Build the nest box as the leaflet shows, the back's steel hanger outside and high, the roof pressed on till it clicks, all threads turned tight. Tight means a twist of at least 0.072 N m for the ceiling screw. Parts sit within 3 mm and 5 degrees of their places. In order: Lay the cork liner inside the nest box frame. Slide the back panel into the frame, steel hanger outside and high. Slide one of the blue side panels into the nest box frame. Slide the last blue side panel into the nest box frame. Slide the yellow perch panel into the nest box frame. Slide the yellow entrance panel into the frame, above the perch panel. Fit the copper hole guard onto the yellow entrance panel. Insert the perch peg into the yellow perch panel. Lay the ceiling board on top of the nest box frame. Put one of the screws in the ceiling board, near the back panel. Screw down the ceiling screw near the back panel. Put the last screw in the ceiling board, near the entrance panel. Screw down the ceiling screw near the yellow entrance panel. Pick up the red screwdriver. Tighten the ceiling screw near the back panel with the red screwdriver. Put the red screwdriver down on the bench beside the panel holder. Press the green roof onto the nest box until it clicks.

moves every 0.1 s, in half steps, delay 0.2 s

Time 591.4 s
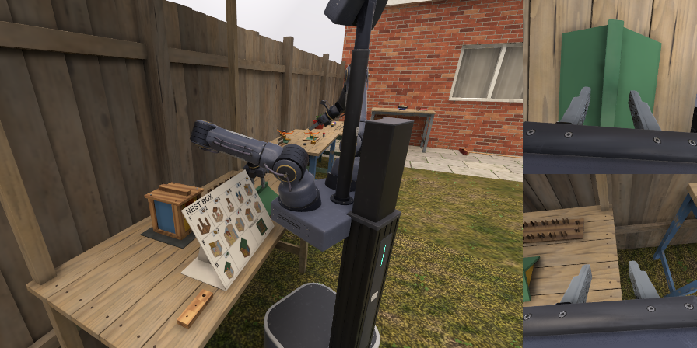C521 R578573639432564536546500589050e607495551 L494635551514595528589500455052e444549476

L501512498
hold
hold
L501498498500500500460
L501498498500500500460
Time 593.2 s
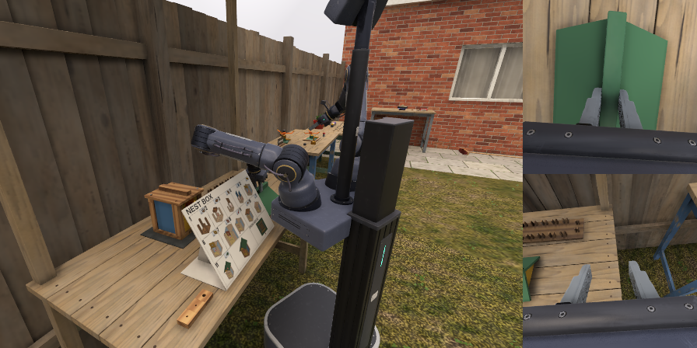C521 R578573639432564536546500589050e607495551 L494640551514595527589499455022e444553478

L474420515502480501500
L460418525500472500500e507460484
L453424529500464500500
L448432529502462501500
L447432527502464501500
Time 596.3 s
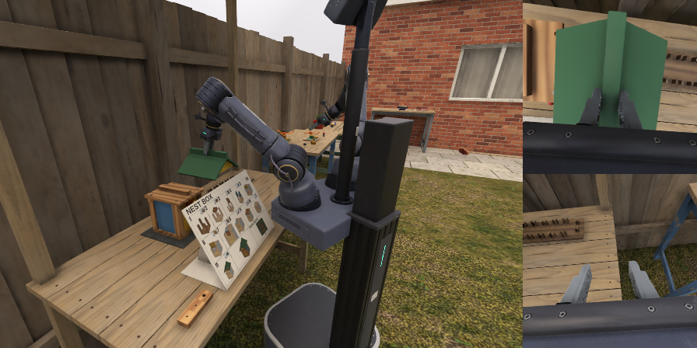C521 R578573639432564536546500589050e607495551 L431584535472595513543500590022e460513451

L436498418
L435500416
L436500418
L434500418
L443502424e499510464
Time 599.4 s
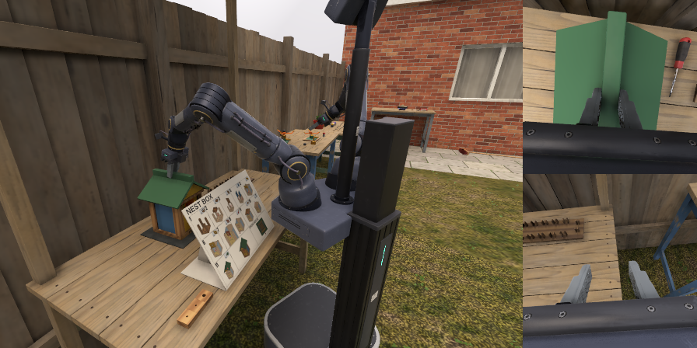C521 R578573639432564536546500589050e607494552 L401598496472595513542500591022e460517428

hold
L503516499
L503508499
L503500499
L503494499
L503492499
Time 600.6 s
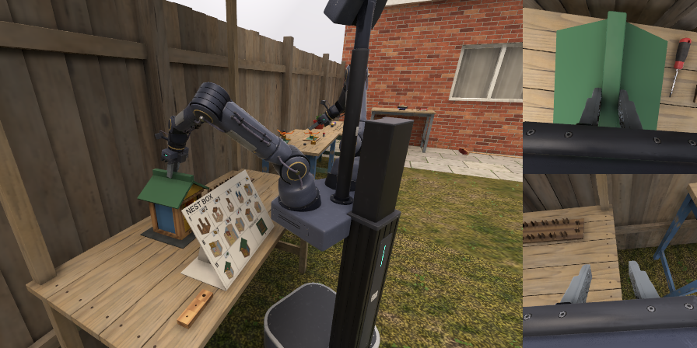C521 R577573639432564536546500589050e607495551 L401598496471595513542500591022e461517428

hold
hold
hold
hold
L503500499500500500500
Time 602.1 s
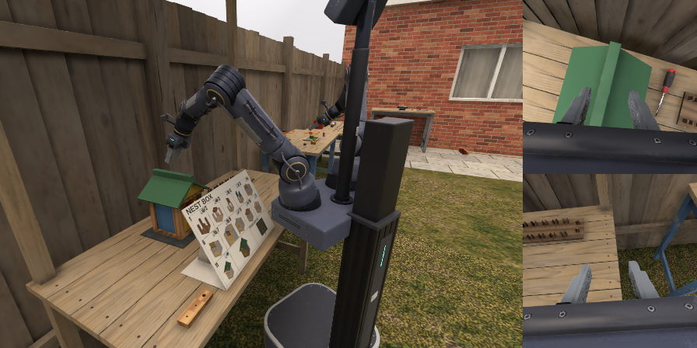C521 R578573639432564536547500589050e607495551 L401580499452587512524500597051e471506430

L505476510504476527500e503494518
L504478508502476526500
L503482505501480521500
L503486503501484517500
L504490501501490511500
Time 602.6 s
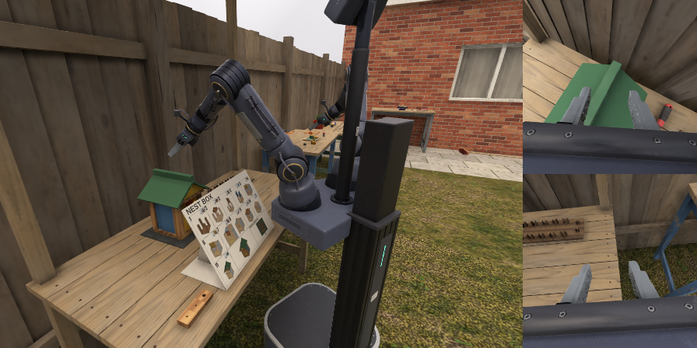C521 R578573639432564536547500589050e607495551 L402574502430572501502500600051e474502436

L503494499
hold
hold
hold
hold
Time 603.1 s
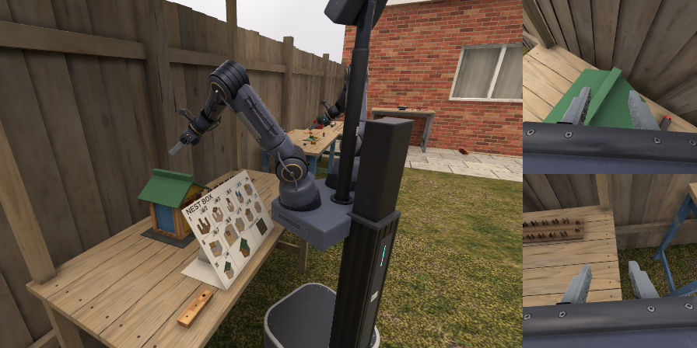C521 R578573639432564536546500589050e607495551 L402573503426567497496500600051e473502438

hold
hold
hold
hold
hold
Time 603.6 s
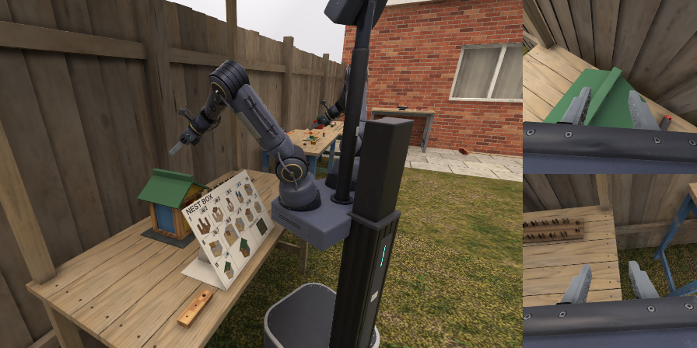C521 R578573639432564536546500589050e607495551 L402573503426567497496500600051e473502438

done
